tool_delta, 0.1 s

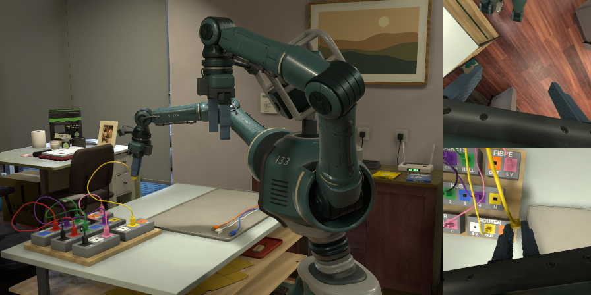R -320 420 1906, -20 98 5, 23 -1 97, 14. L -8 162 1154, 0 100 0, 21 0 -98, 110. Base. Camera 633, 0 17 99, 100 1 0

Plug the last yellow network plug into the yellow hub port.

R522470521497515511486 L500500500 B500500500
